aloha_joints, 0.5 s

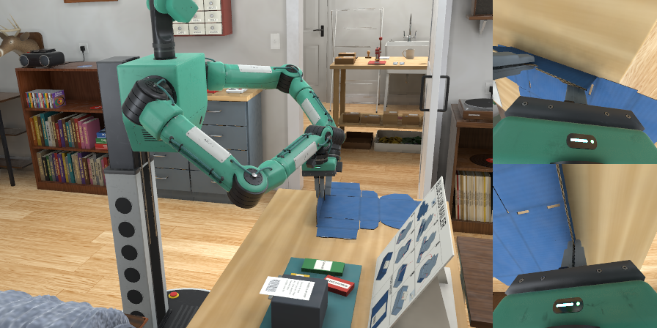R joints 54 14 -65 90 52 -100 -26, 581 -9 888, 5 0 -100, -100 2 -5, 2. L joints 84 32 -113 88 110 -43 41, 603 83 859, -5 -46 -89, 2 89 -46, 0. Torso joints 698. Base. Camera 686 -1646 1563, -20 92 -32, 98 20 -4
[1.463, 0.560, -1.976, 1.529, 1.914, -0.758, 0.711, 0.00, 0.940, 0.247, -1.136, 1.564, 0.902, -1.753, -0.446, 0.02, 0.698, 0.000, 0.000, 0.000]

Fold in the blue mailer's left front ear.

[1.361, 0.522, -1.811, 1.103, 2.130, -0.962, 0.296, 0.00, 0.875, 0.336, -1.287, 1.816, 0.498, -1.624, -0.265, 0.00, 0.699, 0.000, 0.000, 0.000]
